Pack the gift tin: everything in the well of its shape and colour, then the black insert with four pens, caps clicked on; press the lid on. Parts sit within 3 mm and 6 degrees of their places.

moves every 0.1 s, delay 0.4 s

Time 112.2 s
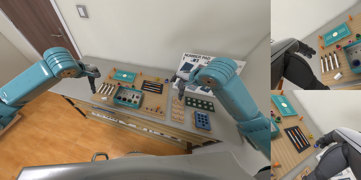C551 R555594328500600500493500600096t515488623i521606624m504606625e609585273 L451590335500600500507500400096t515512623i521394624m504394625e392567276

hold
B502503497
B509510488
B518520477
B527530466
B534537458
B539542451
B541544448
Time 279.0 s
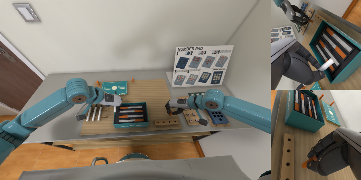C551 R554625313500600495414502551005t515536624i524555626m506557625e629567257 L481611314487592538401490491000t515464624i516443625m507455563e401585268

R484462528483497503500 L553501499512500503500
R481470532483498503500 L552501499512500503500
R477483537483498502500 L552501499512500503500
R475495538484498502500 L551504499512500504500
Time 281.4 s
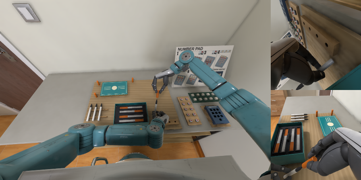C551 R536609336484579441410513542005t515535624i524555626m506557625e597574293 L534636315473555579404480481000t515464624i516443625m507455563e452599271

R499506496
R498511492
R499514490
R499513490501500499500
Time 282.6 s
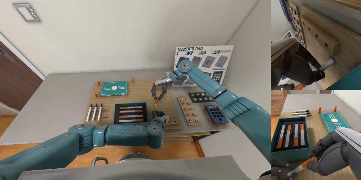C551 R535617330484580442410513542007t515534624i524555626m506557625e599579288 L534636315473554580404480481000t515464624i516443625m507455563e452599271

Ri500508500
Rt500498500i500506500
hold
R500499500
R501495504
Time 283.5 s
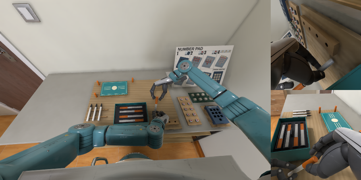C551 R535617330484580442410513542020t515529624i524565626m506564625e599578288 L534636315473554580404480481000t515464624i516443625m507455563e452599271

hold
hold
Rt500503500i500496499m501498500
Rt500505500i500494499m501496500
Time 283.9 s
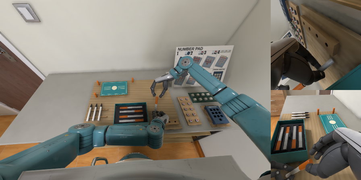C551 R536613334484580442410513542020t515529624i524565626m506564625e598576290 L534636315473554580404480481000t515464624i516443625m507455563e452599271

Ri500494500m500496500
Rt500504500i500496500m500495500
Rt500504500i500496500m500495500
Ri500495500m500495500
Rt500504500i500495500m500495500
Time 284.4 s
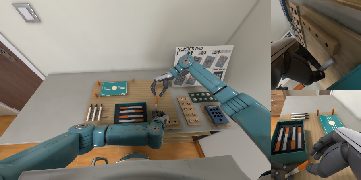C551 R536613334484580442410513542014t515532624i524561625m507562625e598576290 L534636315473554580404480481000t515464624i516443625m507455563e452599271

Rt500504500i500495500m500495500
Rt500504500i500495500m500495500
Rt500504500i500497500
Rt500501500m500499500
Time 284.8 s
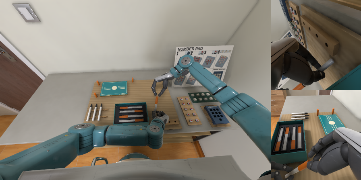C551 R536613334484580442410513542004t515537624i524556625m507556625e598576290 L534636315473554580404480481000t515464624i516443625m507455563e452599271

Rt501505499i499497499m500497499
Rt501509497i498495498m499495498
Rt501512496i498494498m499494497
Rt500504499i499498499m500498499
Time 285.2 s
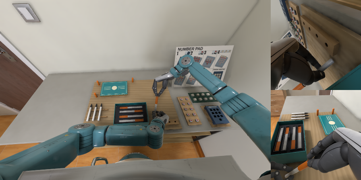C551 R536613334484580442410513542000t515541624i524551626m507551625e598576290 L534636315473554580404480481000t515464624i516443625m507455563e452599271

hold
R499501500500499499500 L500501500
R499502500499498497500
R499502500499497497500
R499501501499497497500
R500502500499497497500
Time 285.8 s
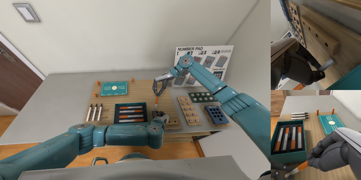C551 R535613334485580442410514542000t515542624i523550625m507550625e598576291 L534636315473554580404480481000t515464624i516443625m507455563e452599271

R499502499499498497500
R499505497500499498500
R499508494
R500510492
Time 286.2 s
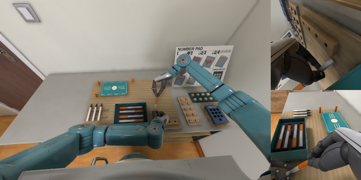C551 R535614334491580440409518538000t515542624i523550625m507550625e595575293 L534636315473554580404480481000t515464624i516443625m507455563e452599271

R499513490t501507498i499496499m499498500
hold
R500512491t501508497i499496499m500498500
Rt502509497i499496499m500497500
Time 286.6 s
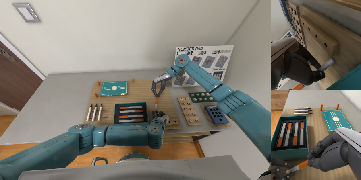C551 R535615333493580441409519537000t515541625i523550625m507549624e596576292 L534636315473554580404480481000t515464624i516443625m507455562e452599271

Rt502510496i499495498m500497499
R500510492
R501503498t502513496i499496498m500496499
R501493504
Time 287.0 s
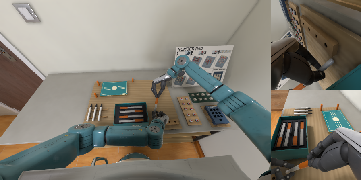C551 R535615333493580441409519537000t515541624i523549625m506549624e596576292 L534636315473554580404480481000t515464624i516443625m507455562e452599271

R501477509e499486510
R501465512t501507498i500501500m499499499 L500499500
R501467508t501506498m499499499 L499495500498497499500
R502475502i501504501m499500499 L497490501496494497500
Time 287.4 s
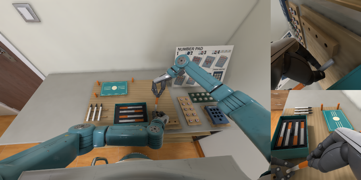C551 R535614333494580440409520537000t514541624i523547624m507549625e595575293 L534636315473554580404480481000t515464624i516443625m507455562e452599271

R508485499503498501500t501501499i501507502m500503500 L495488502494490494500
R516494497507496501500t501492500i501512501m501512501 L493488503492487492500
R525499495512494502500t501486500i501513500m500515500 L492487502491486491500t502488496i502511496e500496506
R532500494515492503500t500486500i500515499m500514500 L492487503491486490500e498489515
